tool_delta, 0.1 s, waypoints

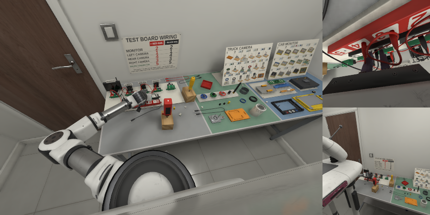R -113 602 571, 5 70 71, -100 -1 8, 19. Base. Head -11 52. Camera 654, 0 79 61, 100 0 0

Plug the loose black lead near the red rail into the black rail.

R483501449501500500501 B500500500 E504499
